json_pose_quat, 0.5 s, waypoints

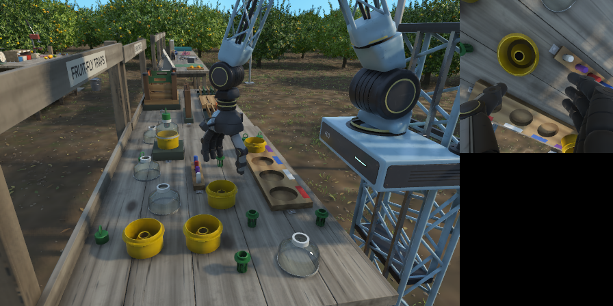R 488 -106 117, 0 -1 -100, 57 -82 1, 116, tips 0 -71 176, 30 68 178, 0 69 178, -30 68 178. Base. Camera 570 778 518, -10 -92 -39, -99 10 1
{"arm": {"position": [0.488, -0.106, 0.117], "rotation": [0.006, 0.955, 0.297, -0.004], "gripper": 0.116, "thumb": [0.000, -0.071, 0.176], "index": [0.030, 0.068, 0.178], "middle": [0.000, 0.069, 0.178], "ring": [-0.030, 0.068, 0.178]}, "base": [0.000, 0.000, 0.000]}

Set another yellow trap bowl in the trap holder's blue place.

{"arm": {"position": [0.508, -0.038, 0.093], "rotation": [0.001, 0.940, 0.340, -0.003], "index": [0.030, 0.069, 0.178]}}
